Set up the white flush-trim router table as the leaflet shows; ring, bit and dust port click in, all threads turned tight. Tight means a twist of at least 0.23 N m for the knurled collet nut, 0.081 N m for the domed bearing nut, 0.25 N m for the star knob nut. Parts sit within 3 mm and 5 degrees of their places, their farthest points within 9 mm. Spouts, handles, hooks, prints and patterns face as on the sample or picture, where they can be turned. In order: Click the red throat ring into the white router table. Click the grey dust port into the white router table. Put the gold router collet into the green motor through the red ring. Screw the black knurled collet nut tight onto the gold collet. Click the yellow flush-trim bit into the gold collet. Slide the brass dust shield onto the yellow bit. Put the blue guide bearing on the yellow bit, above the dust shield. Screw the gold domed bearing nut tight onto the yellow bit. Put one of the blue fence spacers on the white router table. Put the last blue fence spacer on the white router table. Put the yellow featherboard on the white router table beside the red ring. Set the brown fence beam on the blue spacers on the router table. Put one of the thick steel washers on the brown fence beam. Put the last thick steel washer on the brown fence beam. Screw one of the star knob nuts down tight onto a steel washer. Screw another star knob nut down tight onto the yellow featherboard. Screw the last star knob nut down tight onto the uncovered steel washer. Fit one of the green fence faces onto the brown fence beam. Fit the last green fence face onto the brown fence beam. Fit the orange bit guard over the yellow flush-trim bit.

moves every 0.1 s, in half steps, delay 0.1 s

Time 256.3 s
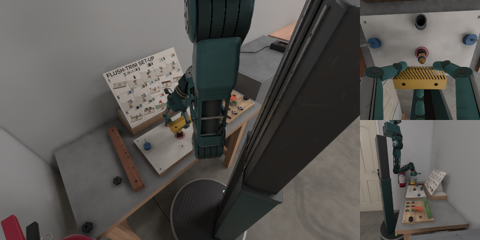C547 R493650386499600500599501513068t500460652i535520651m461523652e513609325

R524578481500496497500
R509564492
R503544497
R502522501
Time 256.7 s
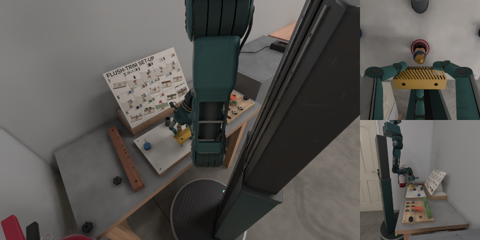C547 R496663383500600500599500515068t500460652i535520651m461523652e512608320

hold
R500500500
hold
R500500500
R499510502499500502500
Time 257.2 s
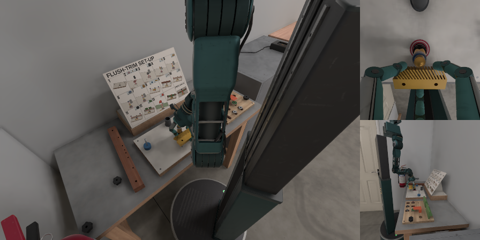C547 R496665383500600500599500515068t500460652i535520651m461523652e512608320

R497520503
R497522503
R499516502
R500508500
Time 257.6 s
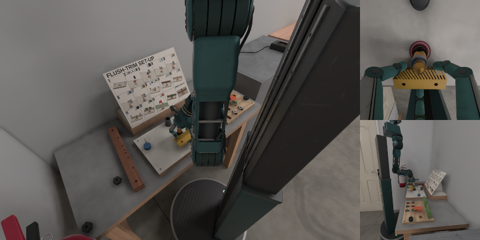C547 R496669384500600499599501515068t500460652i535520651m461523652e512609321

hold
hold
R500514500
R500528500
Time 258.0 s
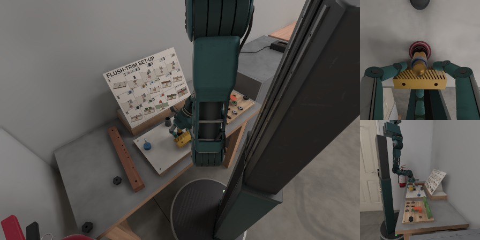C547 R496670384500600499599501515068t500460652i535520651m461523652e512609321

R500530500
R500522500
R500512500
hold
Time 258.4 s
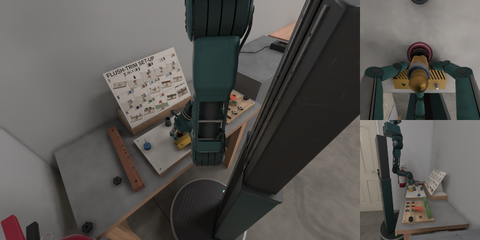C547 R496675384500600499599500515068t500460652i535520651m461523652e512609321

hold
hold
Rt500507499i490494498m515491497
R500500500t500496501i502501501m503498500
Rt500488501i510506501m494503500
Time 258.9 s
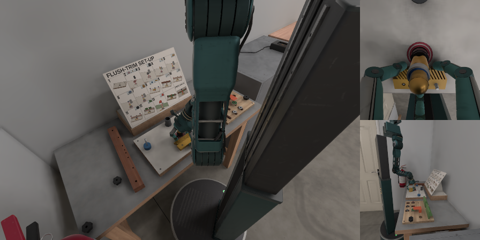C547 R496675384500600499599500515070t500458652i536521652m460523652e512609321

Rt500488500i511506501m493504500
Rt500489500i511507500m493504500
Rt500497500i509505500m497502500
Ri507504500
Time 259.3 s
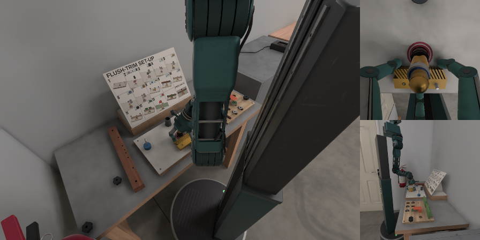C547 R496675384500600500599500515092t500445652i546527652m453527652e512609321

Ri505503500
Ri503502500
hold
Ri500500501
Rm501500500
R500498500i498499501
R500486500i498499500
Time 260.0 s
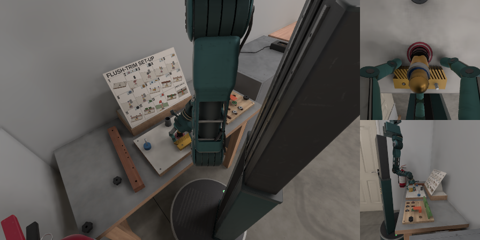C547 R496675384500600500599500515093t500446653i549528653m454527652e512609321

R500470500i497498500
R497448500
R491432498498498499500
R481418495498496499500
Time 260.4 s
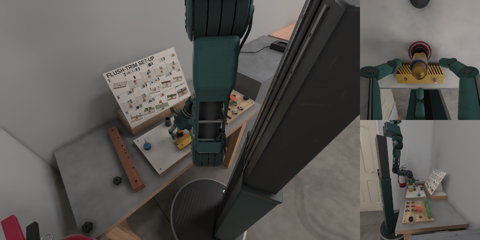C547 R495665384500600499599500515091t500446653i547527653m454527652e512609321

R470412493500494500500
R451420487499492502500
R432436482499490502500
R416464476500486500500
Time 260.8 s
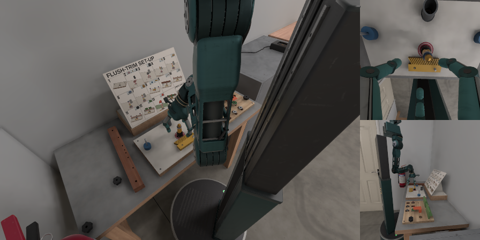C547 R485648381500600499598500521091t500446653i547527653m454527652e516609323

R406488476500484500500
R400504473499484502500
R398514475500484503500
R401526475500484503500
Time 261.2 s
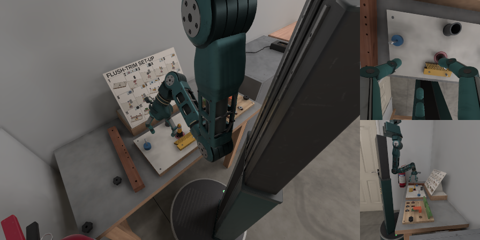C547 R468647376501600499595500531091t500446653i547527653m454527652e519610331

R404534477500484503500
R407542477499486502500
R410546477500486500500
R410550477502486501500
